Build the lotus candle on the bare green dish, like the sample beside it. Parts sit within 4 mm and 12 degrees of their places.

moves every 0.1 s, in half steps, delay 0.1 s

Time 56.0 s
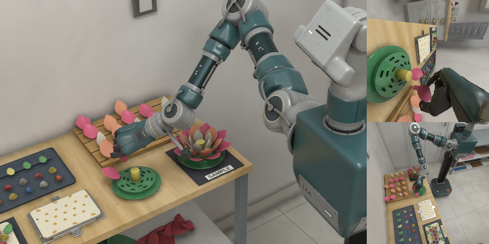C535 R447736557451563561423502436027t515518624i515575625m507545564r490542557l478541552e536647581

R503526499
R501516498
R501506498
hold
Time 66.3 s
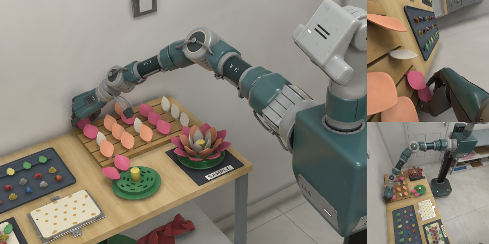C535 R410747614467580550415498447026t515518624i515575625m507544569r490540562l479540556e512667576

R509486495
R509488495m500500497r500501498l500501498
hold
hold
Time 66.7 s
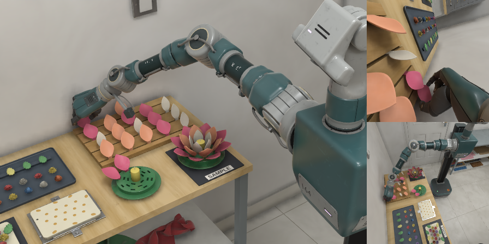C535 R411745614466579551415498447026t515518624i515575625m507544566r490540559l478541554e513666576

Rm500501499r500501499l500501499
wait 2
R508494497502500501500r499501499
R508492497504500502500
R507488494
R507486494
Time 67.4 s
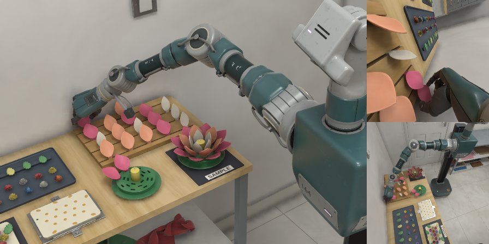C535 R411745614466578552415499447027t515518624i515575625m507545565r490542558l478542552e513665576

R508480497
R507474499
R507468499
R508464497502502501500
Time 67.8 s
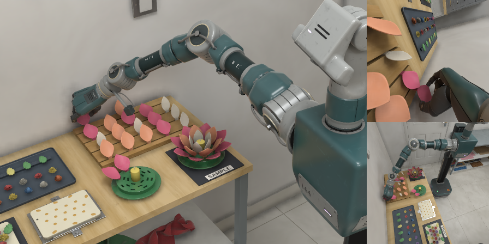C535 R411741614466578552415499447027t515518624i515575625m507545565r490542557l478542552e514661576

R508458497
R507454499
R507456499
R506460496
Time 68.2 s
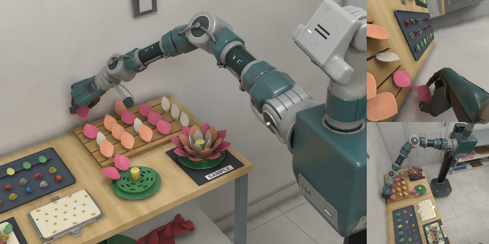C535 R411733614466577553415499447027t515518624i515575625m507545565r490542557l478542552e514655575

R513466486500504500500
R525474474502508501500
R539484456503514503500
R555492439505520504500
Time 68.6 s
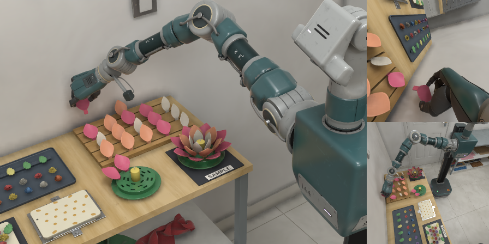C535 R414726610467577555413498451027t515518624i515575625m507545565r490542557l478542552e518643573

R569498423507526503500
R578500412507530503500e512438473
R581502407507532503500e500444465
R578502408507532503500e491456466
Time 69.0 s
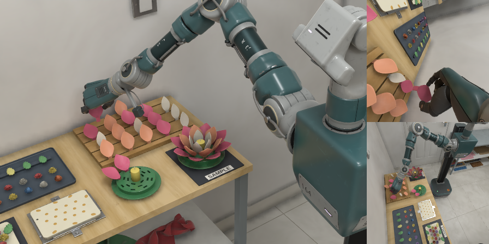C535 R429725593476573564405497469027t515518624i515575625m507545565r490542557l478542552e522629568

R576502407508532501500
R576502407508532501500
R574504410508530501500e472500483
R569504417508528501500e464510487
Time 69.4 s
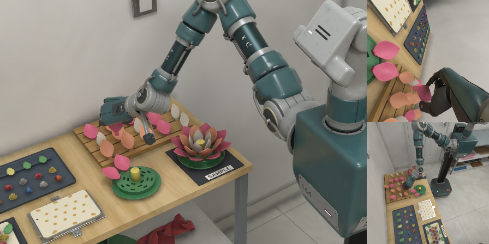C535 R446725574490569572400495492027t515518624i515575625m507545565r490542557l478542552e519625562

R557512431509524500500e460526496
R543520447507518499500e462538503
R527520468503512499500e473532506
R514512484
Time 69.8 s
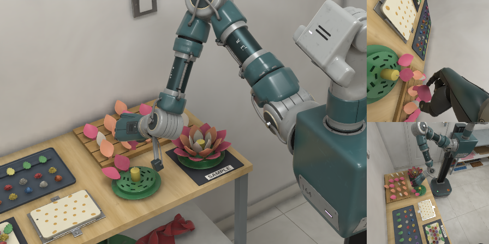C535 R457728560502565576400495507027t515518624i515575625m507545565r490542557l478542552e511631562

Rt501507499i500493499
R503502497
hold
hold
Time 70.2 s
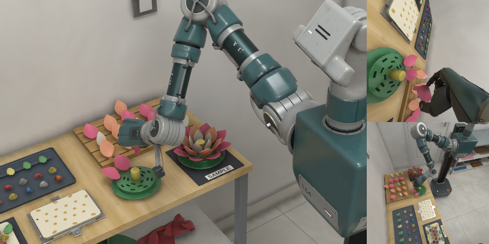C535 R458730559503565576400495508027t515518624i515575625m507545565r490542557l478542552e511632562

R501498498
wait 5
R500500500
R497502501
hold
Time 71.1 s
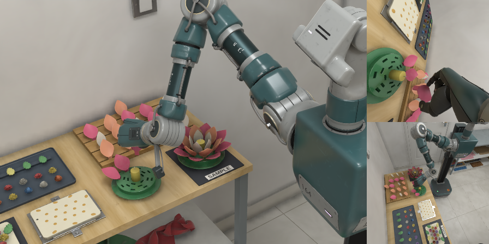C535 R458730559503565576400495508027t515518624i515575625m507545565r490542557l478542552e510632562

hold
R503500499
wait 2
R503500499
R503504499
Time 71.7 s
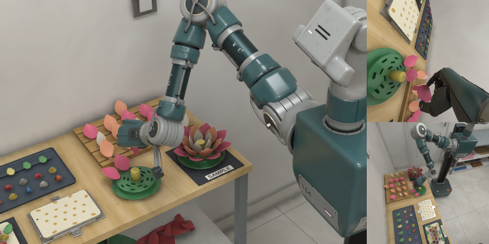C535 R457730560503565576400495508027t515518624i515575625m507545565r490542557l478542552e510633563

R503514499499500497500
R502522501498500495500
R502530501498500495500
R501534498e486530507
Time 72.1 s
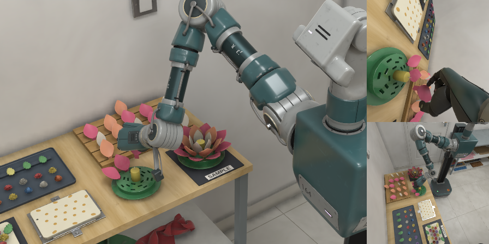C535 R457735560505566575400498508027t515518624i515575625m507545565r490542557l478542552e509637564

R503532499499498497500
R503526497
R503516497500500500500
R503506499
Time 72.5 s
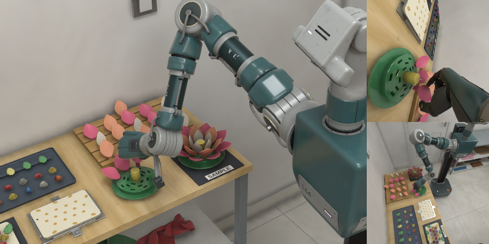C535 R457741560506566575400499508027t515518624i515575625m507545565r490542557l478542552e507642565

Rt499507499i501493499
R501498498
hold
hold
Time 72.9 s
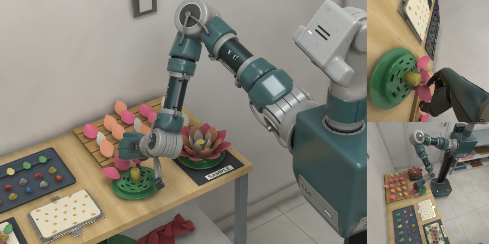C535 R457741560506566575400499508027t514518624i515575625m507545565r490542557l478542552e507642565

hold
R503500497503500503500
R503502497504502506500
R505508498502502505500
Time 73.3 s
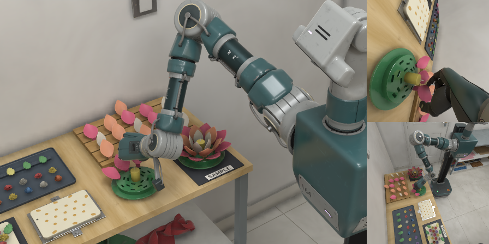C535 R457741560505565576400497509027t514518624i515575625m507545565r490542557l478542552e506644566

R503510499501500503500
R503506499
hold
hold
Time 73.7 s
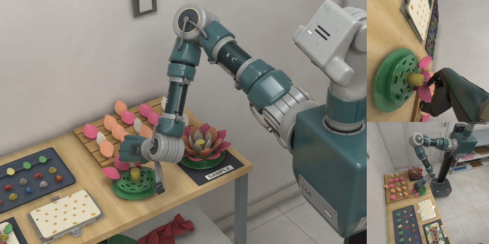C535 R457743560504565576400496509027t514518624i515575625m507545565r490542557l478542552e506646566

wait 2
R501500498
R501502498
R503502499t502507499
R503502499
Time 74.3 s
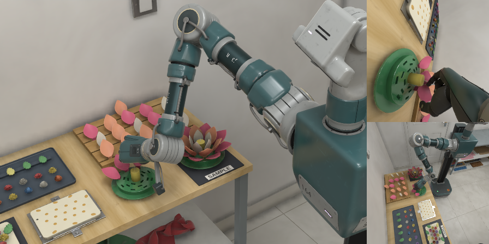C535 R457743560504565576400496509027t514518624i515575625m507545565r490542557l478542552e506647566

Rt500503500i500496500
Rt499500500i500501500
Rt499499500
Rt499499500i500502500
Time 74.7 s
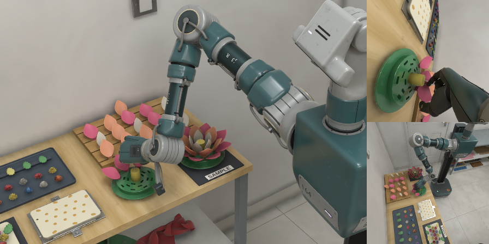C535 R457744560504565576400496509029t514517624i515576625m507545565r490542557l478542552e506647566

Rt500498500i500502500
Rt500497500i500503500
Rt500498500m500500501r500499501l500499501
Rm500499505r500500503l500498503
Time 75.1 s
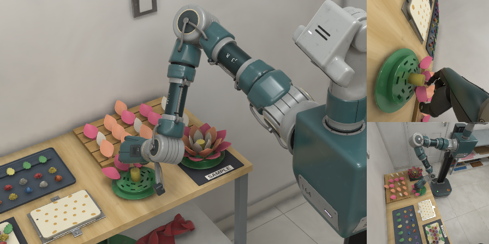C535 R457744560504565576400496509032t514514624i515579625m507545565r490542558l478542553e506647566

Rt501499500m500500506r500500504l500499503
Rm500500506r500499503l501499505
Rm500499505r500500502l501499504
Rr500500502
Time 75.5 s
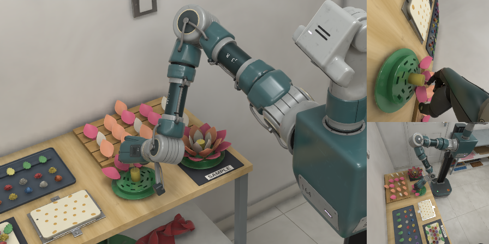C535 R457744560504565576400496509033t515514624i515579625m507544572r490541562l478540558e506647566

Rr500500502
R503496499r500500502
R503492499r500500502l500500501
R503480499
R503464499r500499501e507460488
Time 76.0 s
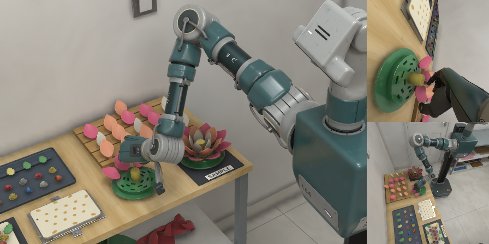C535 R457743560504565576400496509032t515514624i515579625m507543574r490541565l478539559e506645566

R503452499r500499501l501500500e512448483
R503448499
R503456499t500499500i500501500
R503472499
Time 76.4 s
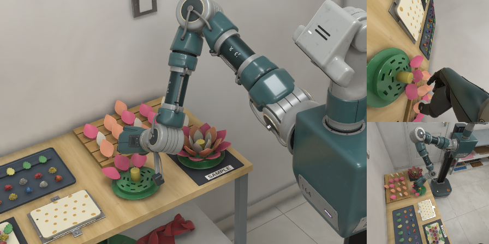C535 R457733560504565576400496508033t515514624i515579625m507543574r490540566l479539560e510635563

R503488499i500501500
hold
hold
R503498499
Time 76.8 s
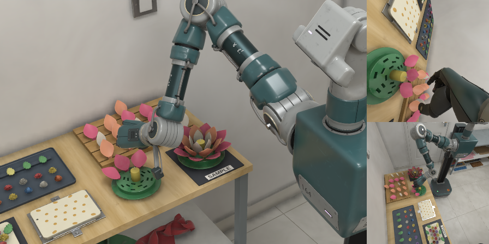C535 R457731560504565576400496508034t515513624i515580625m507543574r490540566l479539560e510633563

R500498500
R497498503497498501500
R488498508495496502500
R481496513493494501500
R477496518490492502500
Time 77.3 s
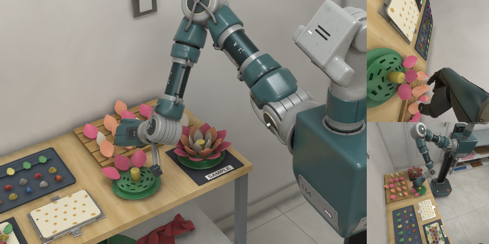C535 R455730561502567575400496506034t515513624i515580625m507543574r490540566l479539560e511633563

R474492524489488504500
R471490531488486503500
R471486535486484502500
R475484542484482502500e546486516
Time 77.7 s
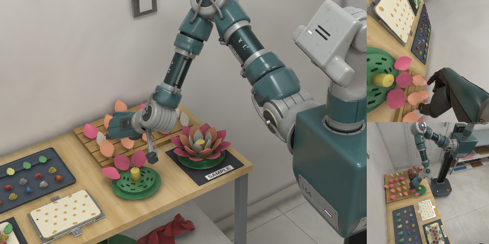C535 R447729568493574567400494496034t515513624i515580625m507543574r490540566l479539560e519628565

R482482547484480502500e552490521
R490480552485480500500e557492521
R502480555486478498500e558496521
R514484557484478497500e560500522
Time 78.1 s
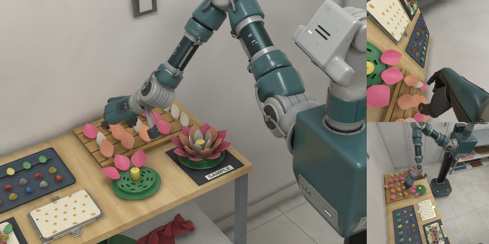C535 R444726578485580558402494484034t515513624i515580625m507543574r490540566l479539560e528626568

R525488557482478496500
R539492556483478495500
R550496550484478493500
R559502544484480491500
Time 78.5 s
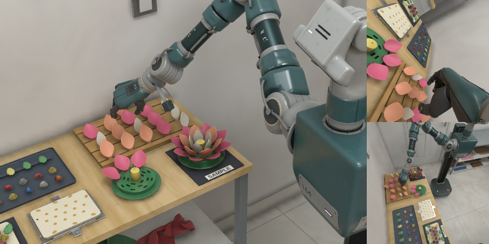C535 R450724590480587545405495468034t515513624i515580625m507543574r490540566l479539560e541626572

R566506540484482491500
R568510534483484490500
R568512525483484490500e540522513
R562514518484486491500e536524513
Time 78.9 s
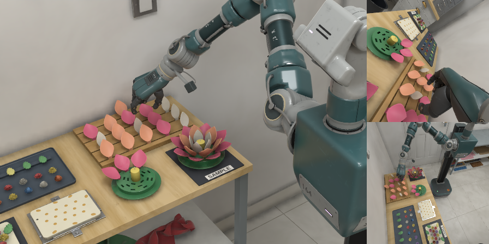C535 R466727599481594530411497455034t515513624i515580625m507543574r490540566l479539560e556630576

R555514513488490493500e527522512
R547512508490492493500e520518509
R533508504492494494500
R520506500495496498500
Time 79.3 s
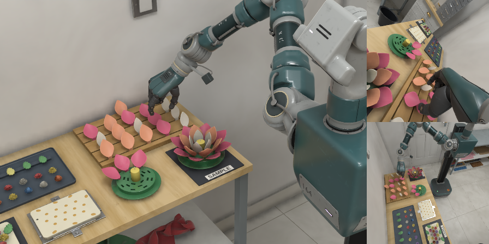C535 R476730601484597521414497449034t515513624i515580625m507543574r490540566l479539560e562633577

R509502500498498499500
hold
hold
hold
hold
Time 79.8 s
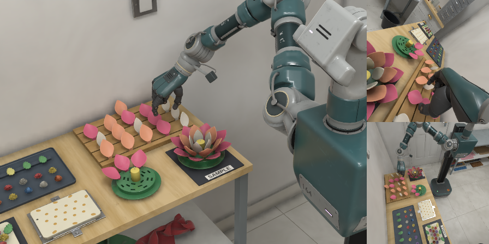C535 R477730601484597520414497448034t515513624i515580625m507543574r490540566l479539560e562633577

hold
R497500497
hold
hold
hold
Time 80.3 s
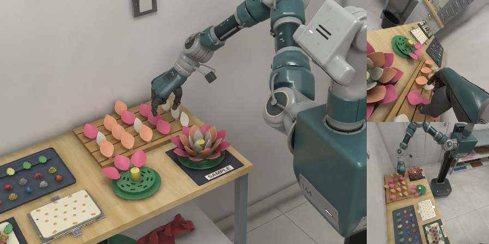C535 R477730601484597520414497448034t515513624i515580625m507543574r490540566l479539560e562633577

hold
R497498507501500498500
R487498525499500497500e462502503
R476498544e439504504
R468498552500498500500e430508504
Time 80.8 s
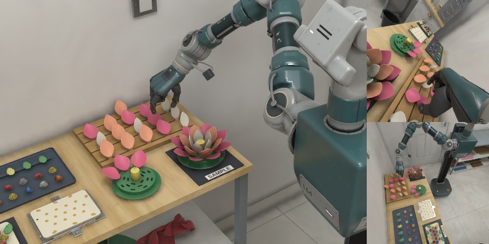C535 R475730607486597519414498448034t515513624i515580625m507543574r490540566l479539560e555633577

R466496546e435512504
R474496534501498503500e451514502
R486496516e473512501
Re488508501
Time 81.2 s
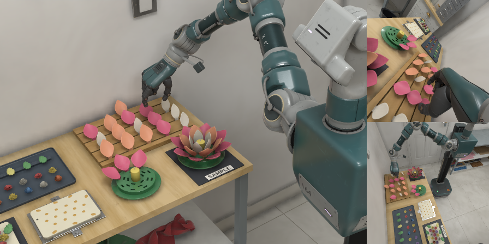C535 R469730614485597519415497447034t515513624i515580625m507543574r490540566l479539560e546634578

R501498498502500501500
hold
hold
hold
R501500498
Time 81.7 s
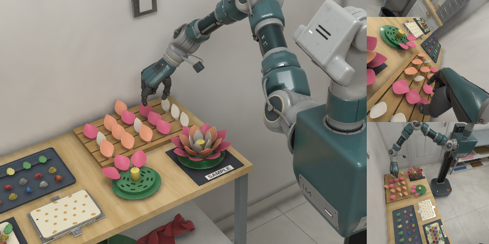C535 R469730615484597520415497447034t515513624i515580625m507543574r490540566l479539560e546634577

R500504500
R497514503503500499500
R495524507504502500500
R495534507504502500500
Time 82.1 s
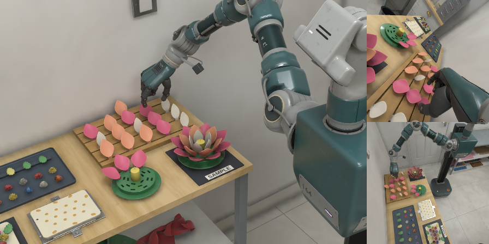C535 R468733616485597521415498447034t515513624i515580625m507543574r490540566l479539560e544636578

R496542505
R497546501502500501500
R499544497
R501536498
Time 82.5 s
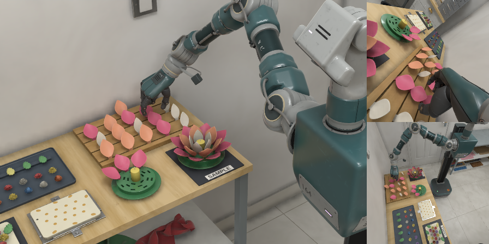C535 R467743617485596522415498448034t515513624i515580625m507543574r490540566l479539560e543643581

R502526496
R501514498
R501508498
hold
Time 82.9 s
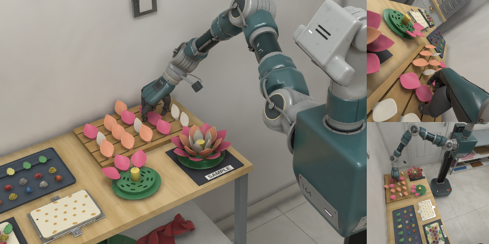C535 R467747617485596522415499448034t515513624i515580625m507543574r490540566l479539560e542646582

hold
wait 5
R503498499
hold
hold
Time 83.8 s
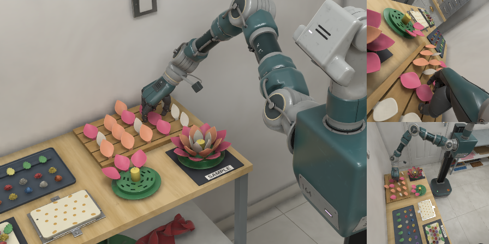C535 R468747617485596522415499448034t515513624i515580625m507543574r490540566l479539560e542646582

hold
R502500495t500504500i500497500
Rt501507500i501494500m500500498r500500498l500500498
Rt500505500i500495500m500501500r500500501l500499500
R502498496t500504500i500496500r500500501l500500501
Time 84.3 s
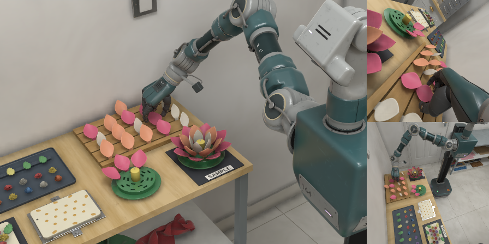C535 R468747617485596522415499448028t515517624i515577625m507543573r490540565l479539559e542646582

Rr500500501l500500501
Rt501506499i501493499m500500497r500500497l501501498
hold
R500500496502500501500t500508499i501492499m500500497r500500497l501500497
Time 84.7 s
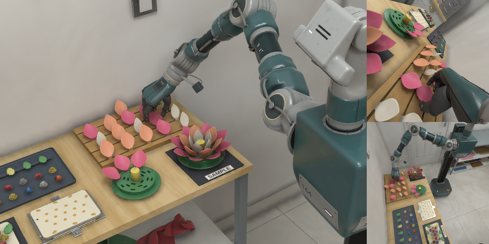C535 R468747616485596522415499448027t515518624i515575625m507544571r490540564l479539558e542645582

R502498495505500502500m500500497r500500497l500500497
R502496495509500504500m500500497
R502492495507500505500m500500497r500500497l500500498
R502490495505500504500m500500497r500501497l501501498
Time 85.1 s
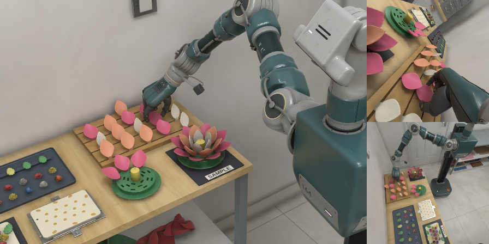C535 R468747616483595527415499448026t515518624i515575625m507544568r490540561l479539555e544645582

R503492497
R501496498t501507499m500501498l500501498
hold
Rm500500499r500501499l500501499
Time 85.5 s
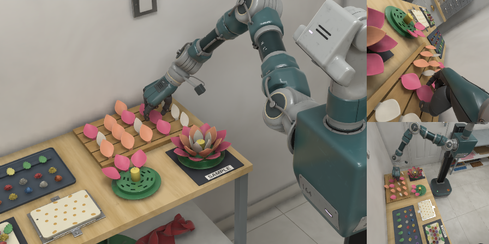C535 R468745616481594528415499448027t515518624i515575625m507545565r490541558l478541553e546644582

hold
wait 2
R501496498
R501492498
R501488498
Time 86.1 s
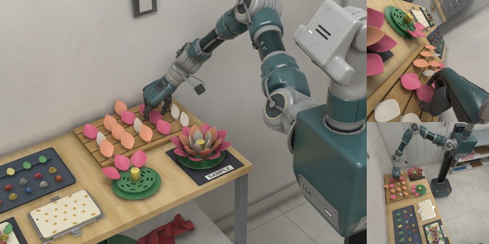C535 R468745616481594528415499448026t515518624i515575625m507544565r490542558l479541552e546643582

R501482498
R501476498
R501470498
R502466496
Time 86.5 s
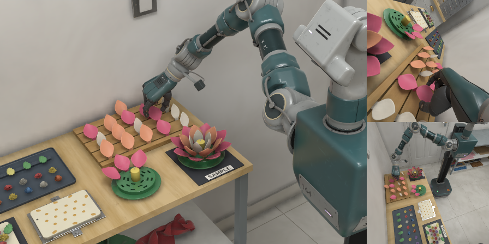C535 R468740616481594528415499448026t515518624i515575625m507544565r490542558l479541552e546640580

R502462496
R501458498
R501458498
R501460498500502500500
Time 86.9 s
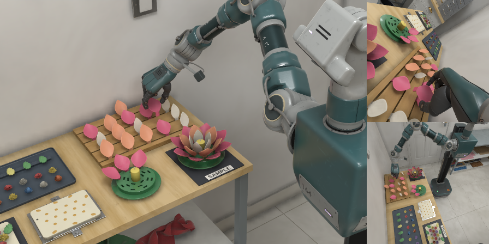C535 R468731616481594528415499448026t515518624i515575625m507544565r490542558l479541552e547634578

R501468498500508500500
R499476497502518501500
R498486495504532502500
R499494493505546502500
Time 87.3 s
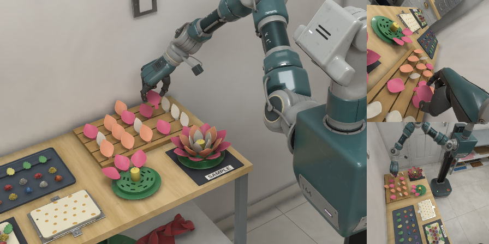C535 R468726616485594531408499460026t515518624i515575625m507544565r490542558l479541552e549629575

R496498483508558501500
R495500472509566500500
R496498450512570499500
R496500430512572499500
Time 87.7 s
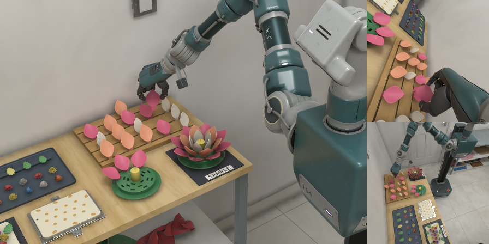C535 R468726610501591541400499506026t515518624i515575625m507544565r490542558l479541552e546622570

R494500414511572496500
R494502405511570496500
R496502400511568494500e417512485
R498500401510564493500e415524489
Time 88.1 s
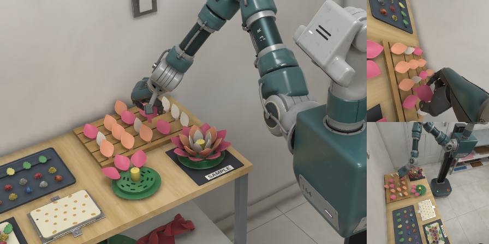C535 R467726593521589541413498550026t515518624i515575625m507544565r490542558l479541552e537620567

R499500399506552492500e426534494
R498498401504540495500e436538496
R499498403503524497500e445534496
R501500409501512498500e453528492
